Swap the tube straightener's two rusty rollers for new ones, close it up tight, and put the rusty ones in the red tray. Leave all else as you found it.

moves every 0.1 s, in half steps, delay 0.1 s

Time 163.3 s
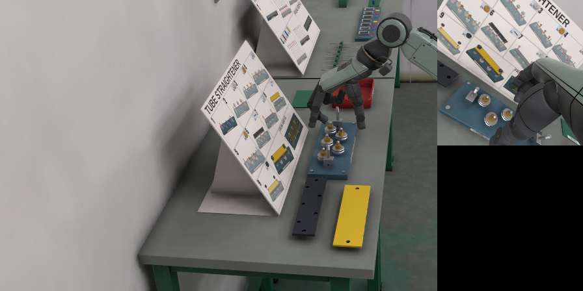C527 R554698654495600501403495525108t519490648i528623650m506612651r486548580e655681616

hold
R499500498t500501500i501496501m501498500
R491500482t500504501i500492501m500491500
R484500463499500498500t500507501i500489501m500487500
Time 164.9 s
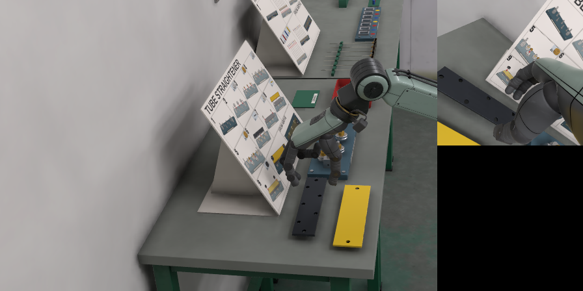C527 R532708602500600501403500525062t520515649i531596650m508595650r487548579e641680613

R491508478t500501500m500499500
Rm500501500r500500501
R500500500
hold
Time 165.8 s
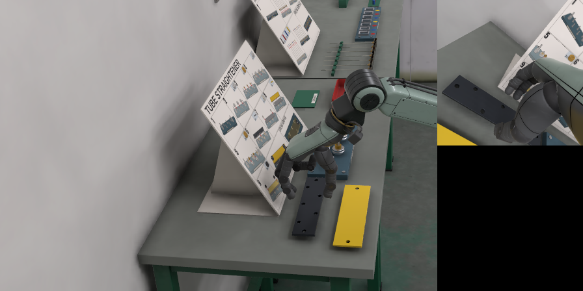C527 R530711597500600500403500525060t520516649i531595650m508596650r487548580e640680613

R500534500
R500528500t500502500i500498500m500498500
R500518500t500505500i500495500m500495500
R500508500t500508500i500492500m500492500
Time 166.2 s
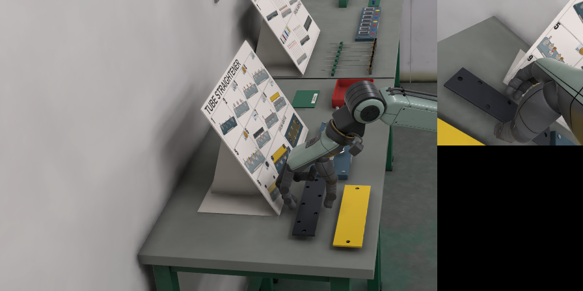C527 R530717597500600500403500524058t520517649i531594650m508595650r487548580e642681613

Rt499510500i500495500m500494500
Rt499504500i500495500m500495500
Rt500499500i500499500m500499500
Rt501508498i500495499m500496499r500500498
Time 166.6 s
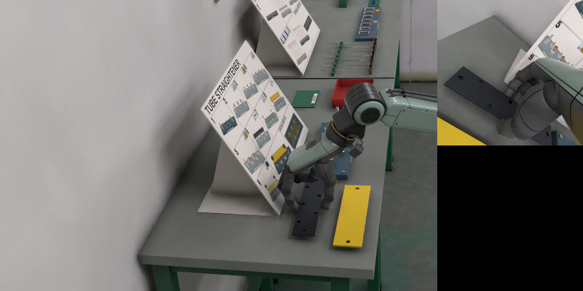C527 R530717597500600500403500524046t519523649i531588650m508588650r487548580e642681613

Rt502519496i499491498m500492498r500500496
Rt502526494i499488498m500489497
Rr500500496
Rt502525494i499486497m499487496r500500497
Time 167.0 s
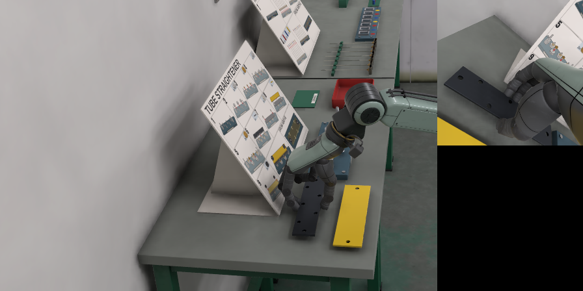C527 R530718597500600500403500524043t520525648i531587650m508587650r487549576e642681613

Rr500500497
R500496500r500501497
R500478500
R502458504r500501497
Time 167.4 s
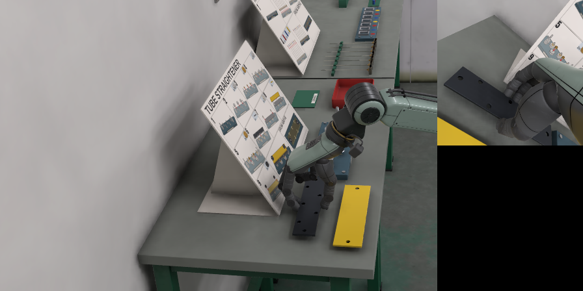C527 R530716597500600500403500524042t520525648i531586650m508587649r487549572e642681613

R506450517
R512448534r500501497
R518448549
R520452559
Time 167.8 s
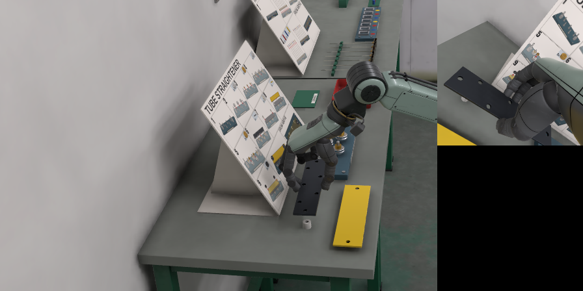C527 R532704604500600500403500524042t520525649i531586650m508587649r487550569e641681614

R524462566r500501499
R527476572
R529488581
R531494590
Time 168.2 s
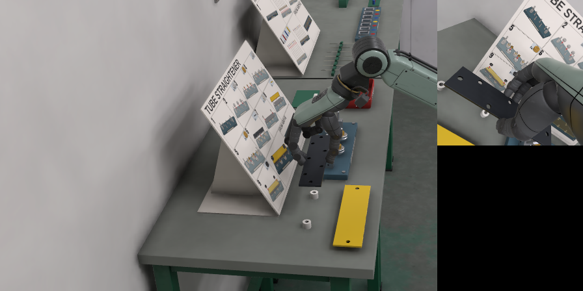C527 R537699618500600499403500524042t520525649i531586650m508587649r487551568e644681616

R536496594
R536494596502502499500
R535496597
R534500595
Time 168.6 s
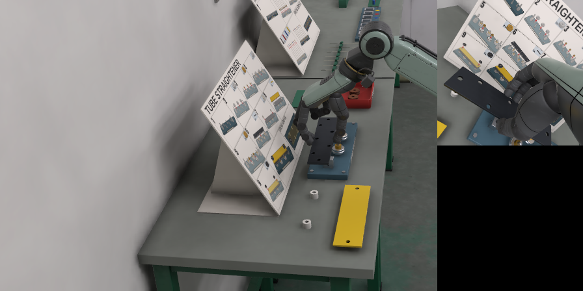C527 R545698642500600499403500524042t520525649i531586650m508587649r487551568e648681618

R532504591
R531506585
R525506568
R517504547
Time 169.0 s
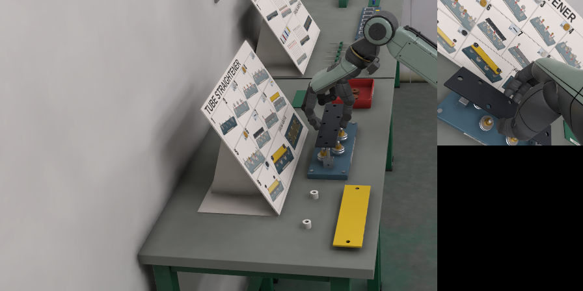C527 R551699661500600499403500524042t520525649i531586650m508587649r487551568e648681620

R508502525
hold
hold
hold
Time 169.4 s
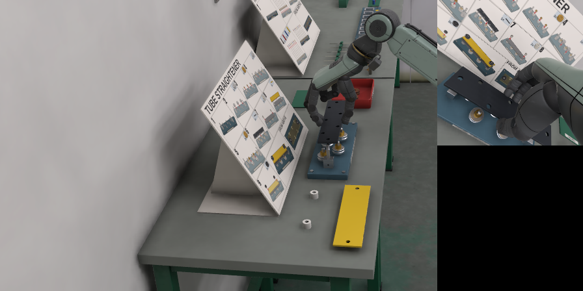C527 R552700664500600500403500525042t520525649i531586650m508587649r487551568e648681620

hold
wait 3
R502502499498502501500
R502504499
R500508500
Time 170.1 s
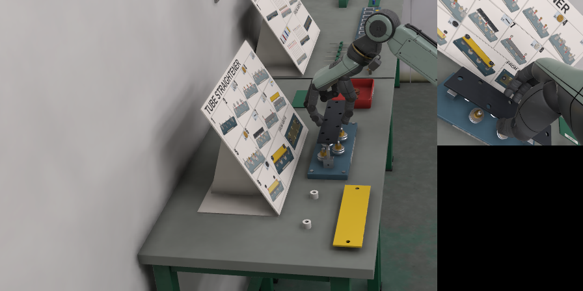C527 R552700664500600499403500525042t520525649i531586650m508587649r487551568e648681620

R500510500
R500510500
R500506500
R502502499
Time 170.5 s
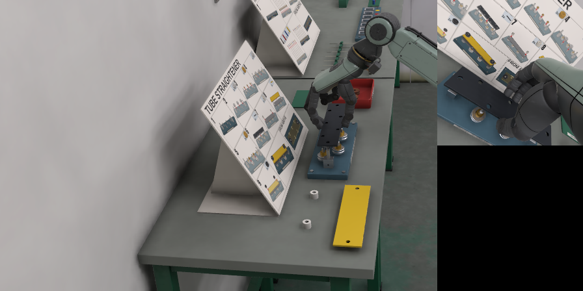C527 R552702664500600499403500525042t520525649i531586650m508587649r487551568e649681620

R502500499
hold
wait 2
R500500500
R499502498
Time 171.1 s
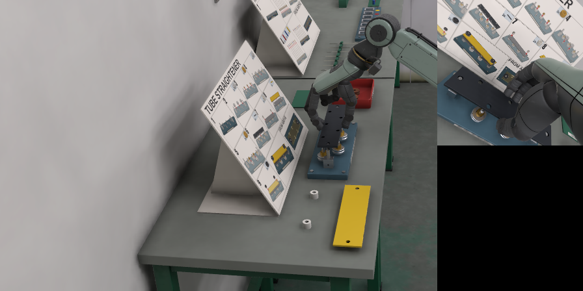C527 R552703664500600499403500526042t520525649i531586650m508587649r487551568e649681620

R499506498
R500510500
R500510500
R500508500
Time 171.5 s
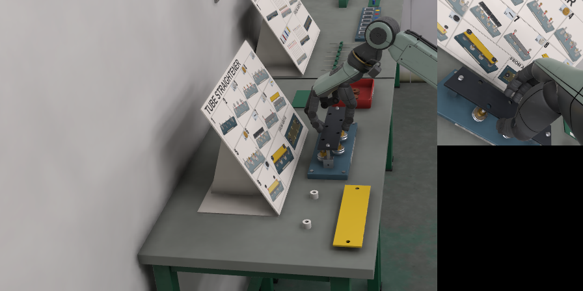C527 R552705664500600499403500526042t520525649i531586650m508587649r487551568e650681619

R500510500
R500508500
Rt503525494i498486497
hold
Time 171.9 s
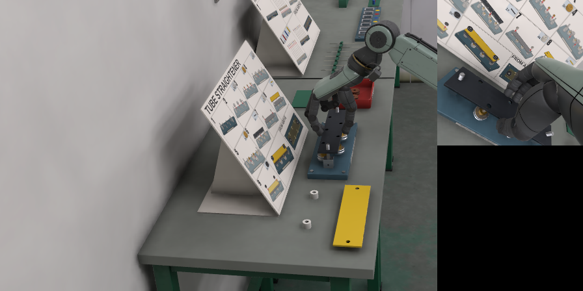C527 R552706664500600499403500525042t520525649i531586650m508587649r487551568e650681619

hold
hold
R500500500500502500500
R500504500
R500508500
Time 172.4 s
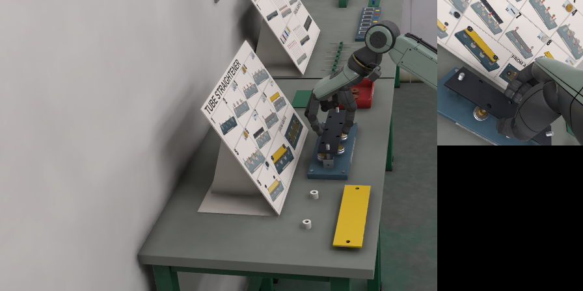C527 R552707664500600499403500526042t520525649i530586650m508586649r487551568e650681619

R501510502
R501510502
R500510500
R500510500
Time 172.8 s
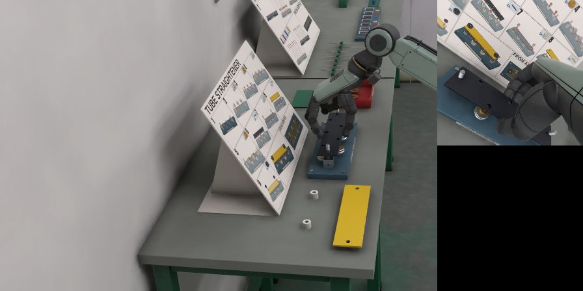C527 R552709664500600499403500526042t520525649i530586650m508586649r487551568e651681618

R500508500
R500506500
hold
hold
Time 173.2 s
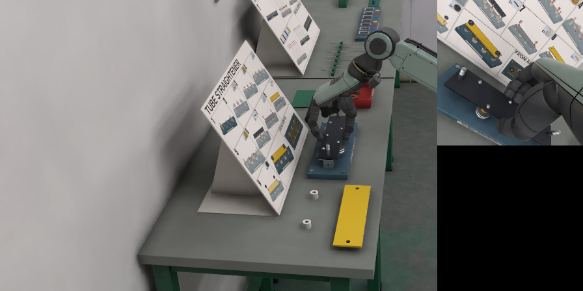C527 R552711664500600499403500526042t520525649i530586650m508586649r487551568e652681618

hold
Rt501514497i499493498m500493498
Rt500501500i500499500m500499500
Rt500499500i500501500m500501500
hold
Rt501500500i500501500m500501500
Ri500501500m500501500
Rt500496500i500505500m500505500
Rt500493500i500507500m500507500r500498505
Rt499494500r500497508
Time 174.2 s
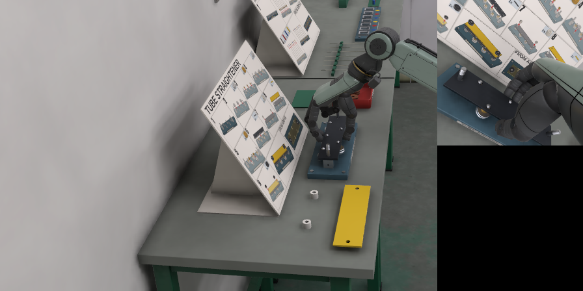C527 R552711664500600499404500526051t520521649i531591650m508591650r487551568e652681618

Rt500497500r500498509
Rr500499507
Rt500501500
R500490500
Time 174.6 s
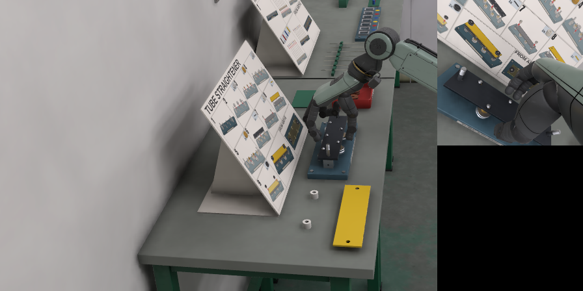C527 R552711664500600499404500526060t520516649i531595650m508595650r487549577e652681618

R500472500r500500501
R497458495t500503500i500497500m500497500r500500501
R495458485t500507500i500493500m500493500
R488466470t500510500i500490500m500490500
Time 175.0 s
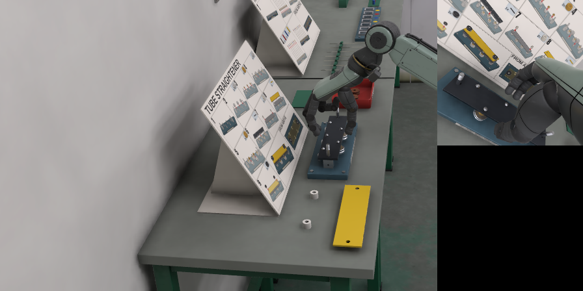C527 R552704663500600499404500526056t520518649i531593650m508594650r487548579e650681619

R482480455t500511500i500489500m500489500
R478488437500498500500t500501500i500499500m500499500
R472490420t500508498i500496499m500496499r500500498
R467492411t499500500i500498500m500498500r500500501
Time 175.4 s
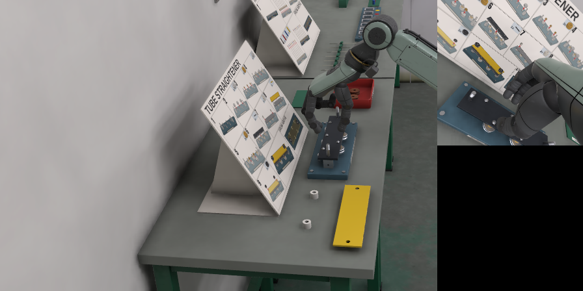C527 R548700651500600500403500526039t520527649i531585650m508585650r487548580e649681618

R466494410t500504500i500496500m500495500r500500501
R467502416t500502501r500500501
R470518421500498500500t501509498i500496499m500496499r500500498
R472534425t499500500i500499500m500499500r500500499
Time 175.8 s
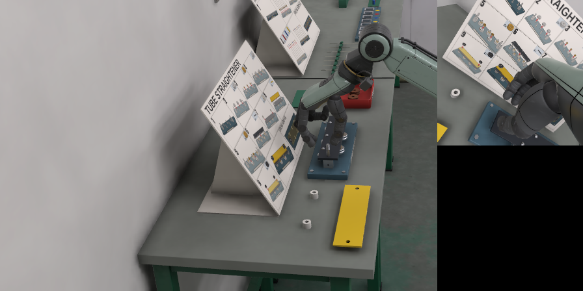C527 R541700632500600500403500526030t520531649i531581650m508580650r487548580e647681617

R473544424t499499500
R475544432m500501501r500500501
R480536447
R488522466
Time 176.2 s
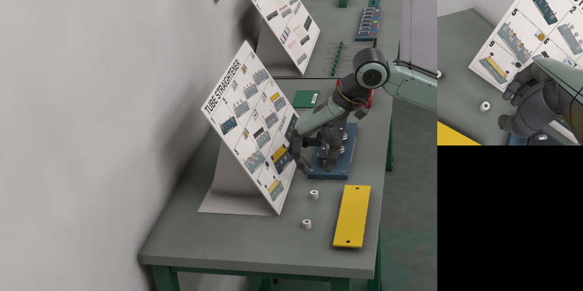C527 R536708617500600501403500525029t519532648i531580650m508580650r487548579e647681616

R496510487
hold
hold
hold
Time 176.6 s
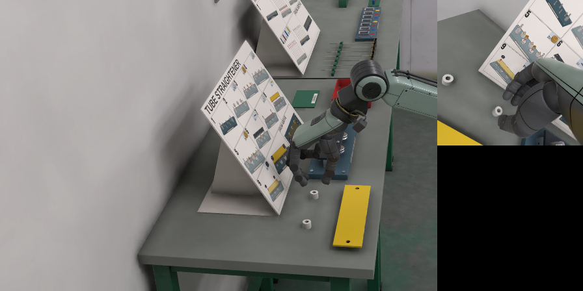C527 R535711613500600500403500525029t519532649i531580650m508580650r487548580e647681616

hold
hold
hold
R498516496
R497532495
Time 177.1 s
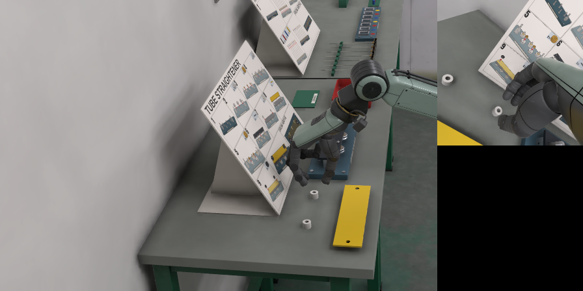C527 R535712612500600500403500525029t519532649i531580650m508580650r487548580e647681616

R497536495
R499530494t500502500i500499500m500498500
R501518497t500505500i500495500m500494500
R500506500t500508500i500492500m500491500
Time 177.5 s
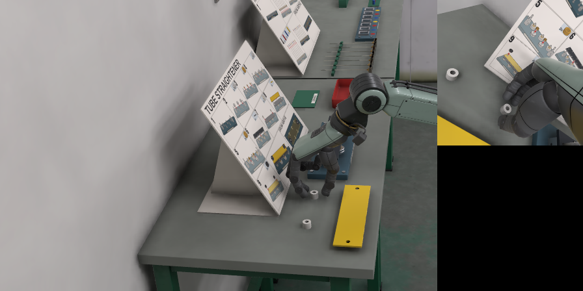C527 R534719611500600500403500525026t519534649i531579650m508578650r487548580e648681616

Rt500510500i500490500m500494500
R500500500t500504500i500495500m500494499
Rt500504500i500496500m500496500
Rt500500499i500499500m500499500
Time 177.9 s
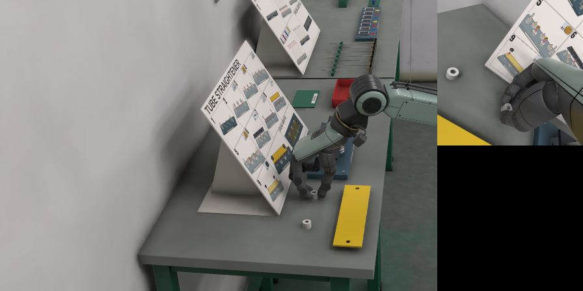C527 R534719611500600500403500525011t519541649i531570650m508570650r487548580e648681616

Rt501505498i500498499m500499499r500500498
Rt501508498i499497499m500497498r500500496
Rt501506498i499498499m500497498
Rt500505499i499498499r500500496
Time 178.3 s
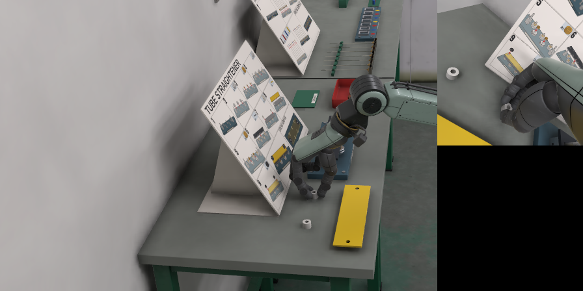C527 R534719611500600500403500525008t520543648i531570650m508570650r487548577e648681616

R500498500i500497499m500497499r500500497
R500482500r500500497
R501466502r500501497
R505458511
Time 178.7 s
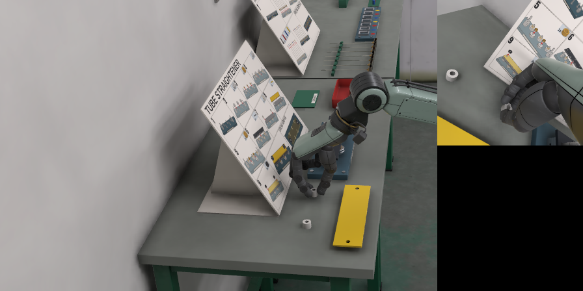C527 R534715612500600500403500525008t520542648i531569649m508570650r487549572e647681615

R511458521t500505499r500501497
R517462534
R522466545t500506498m500496498r500501497
R526462556
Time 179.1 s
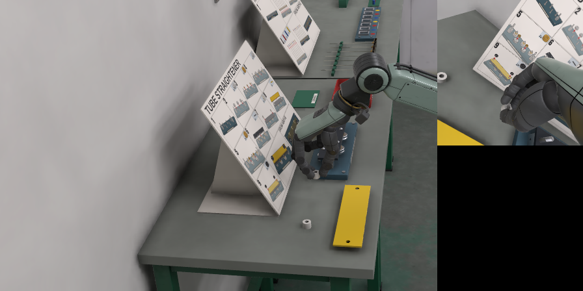C527 R538706619499600500403499525008t520543648i531568649m508570650r487550569e648681616

R529460564r500502498
R530466565t500507498i499497499m499495498
R530474561
R525486550
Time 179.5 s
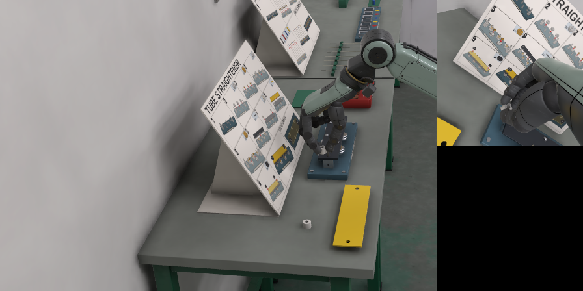C527 R544699633499600499403500525007t520543648i530568649m508570650r487552567e650681617

R517496539m500495498
R510500520t499507498
R503500505t499506499i500499500m500496499
Rt499505499
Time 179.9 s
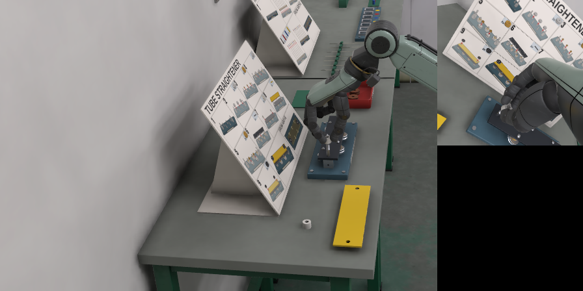C527 R546698638500600500403500525006t520543648i530568649m508570650r487552567e651681617

Rt499504499
R500500500
Rt499505499i500498500m500495498
hold
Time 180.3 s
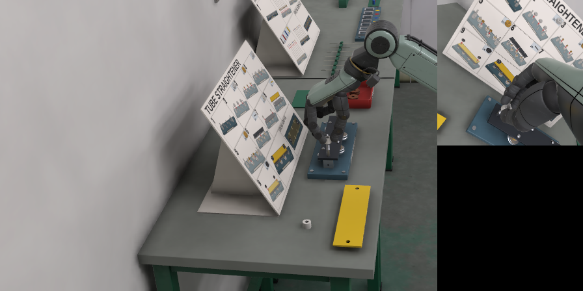C527 R546698638500600500403500525007t520543648i531568650m508570650r487552567e651681617

Rt499507498m500495498
hold
R500504500
R500510500
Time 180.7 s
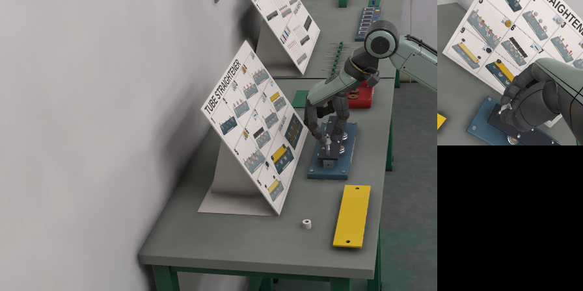C527 R546699638500600500403500525007t519543648i531568650m508570650r487552567e651681617

R500512500
R500512500
R500512500
R500510500
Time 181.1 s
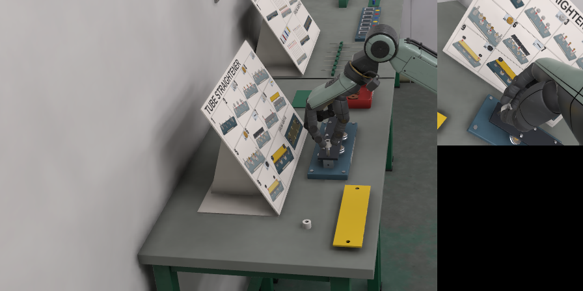C527 R546701638500600500403500525007t519543648i531568650m508570650r487552567e652681617

R500510500
R500510500
R500510500
R500512500
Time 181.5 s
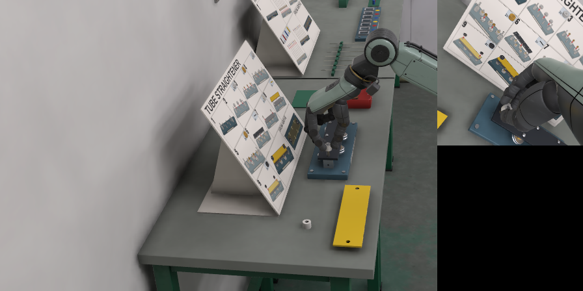C527 R546703638500600500403500525007t519543648i531568650m508570650r487552567e653681617

R500512500
R500510500
R500510500t501506498i499497499
R500512500
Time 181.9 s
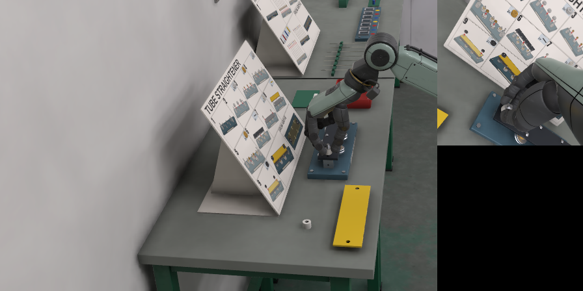C527 R546706638500600500403500525007t519543648i531568650m508570650r487552567e654681616

R500510500
hold
hold
Rt500505499i500498499m500497499
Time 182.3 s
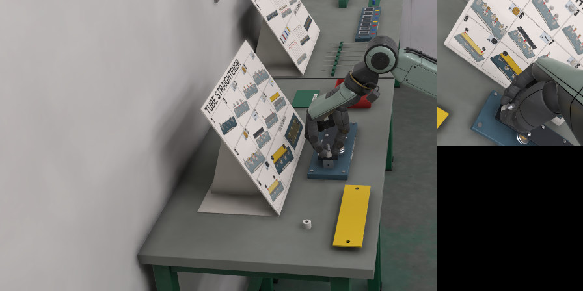C527 R546707638500600500403500525007t519542648i531568650m508569650r487552567e655681616

Rt500502500i500499500m500499500
Rt500499500i500501500m500501500
hold
Rt500499500i500501500m500501500
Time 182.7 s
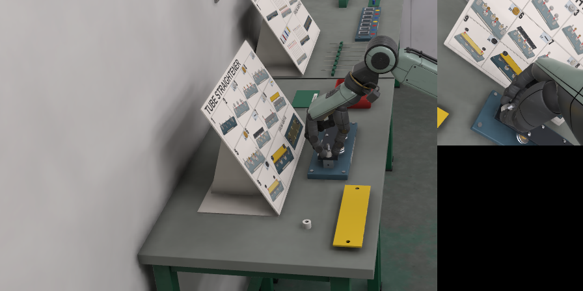C527 R546707638500600500403500525010t519541649i531569650m508570650r487552567e655681616

Rt500499500i500501500m500501500
Rt500497500i500504500m500504500
Rt500493500i500510500m500508500r500499503
Rt500492500i500510500m500509500r500499506
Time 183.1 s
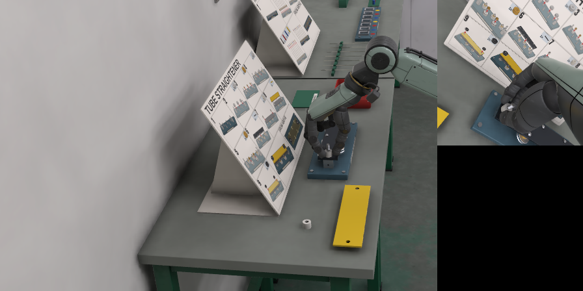C527 R546707638500600500403500525017t519538649i531573650m508574650r487551568e655681616

Rm500506500r500499506
Rr500499507
Rr500499506
R500496500r500498505
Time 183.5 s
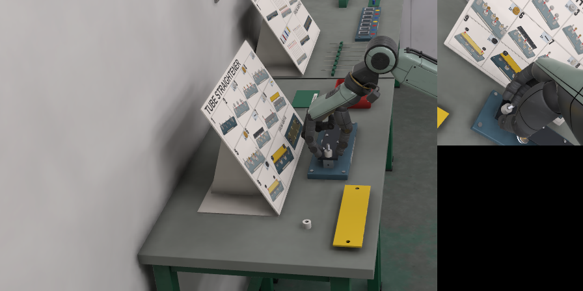C527 R546707638500600500403500525029t519532649i531580650m508580650r487550575e655681616

R500480500
R500462500
R500454500r500500501
R499454498
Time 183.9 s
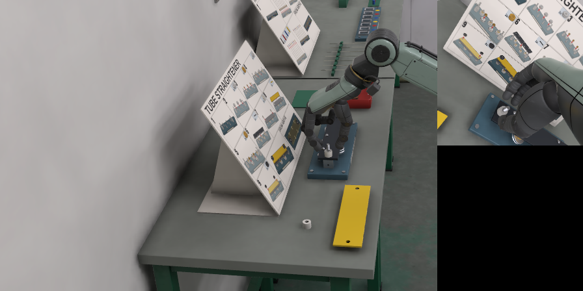C527 R546700638500600500403500525030t519532649i531580650m508580650r487548579e652681617

R494466483
R488484468
R482502455
R478514442
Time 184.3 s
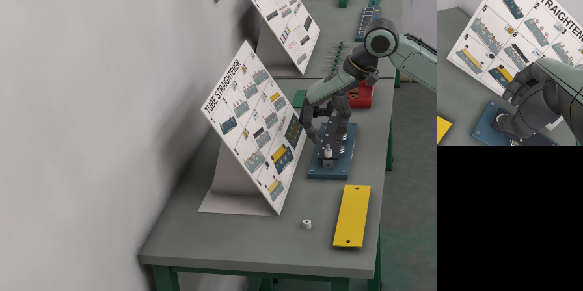C527 R545696633500600500403500525030t519532649i531580650m508580650r487549580e649681617

R473522428
R468526418
R465528412
R466528410
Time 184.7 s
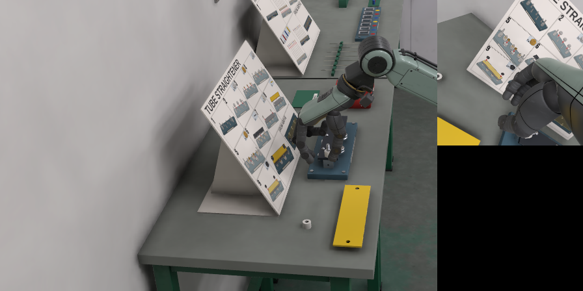C527 R539701617500600501403500525030t519532649i531580650m508580650r487549580e647681616

R466526410
R467526411
R466524414
R469524419
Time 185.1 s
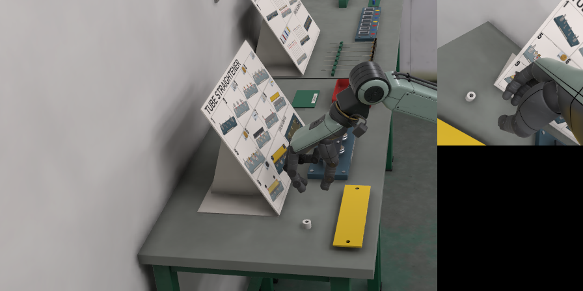C527 R531708594500600501403500525030t519532649i531580650m508580650r487549580e639680612

R478520437
R485514456
R492506479
R497500495
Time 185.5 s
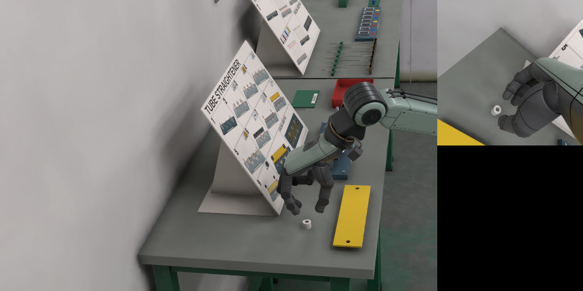C527 R527711584500600501403500525030t519532649i531580650m508580650r487549580e635679609

hold
hold
hold
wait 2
R499516498
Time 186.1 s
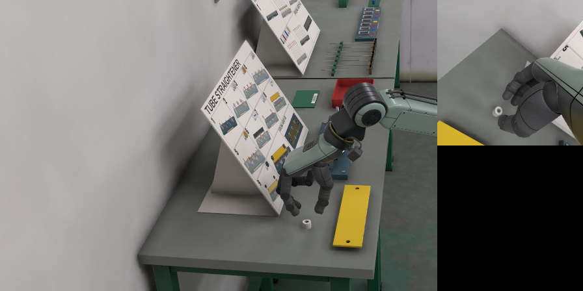C527 R527711583500600500403500525030t519532649i531580650m508580650r487549580e635679609

R497532495
R499536494
R500528496t500502500i500497500m500498500
R499516498t500505500i500494500m500494500
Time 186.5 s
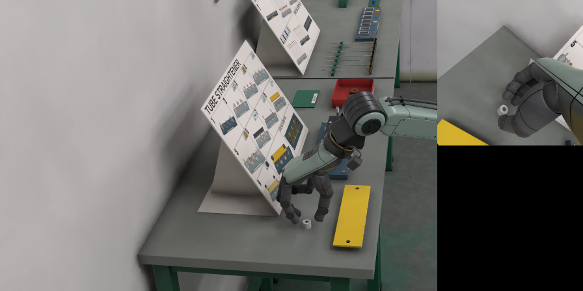C527 R527717582500600500403500525030t519532649i531580650m508580650r487549580e636679609

R500508500t500509500i500491500m500491500
Rt500511500i500494500m500494500
Rt500504500i500494500m500494500
Rt500504500i500496500m500496500
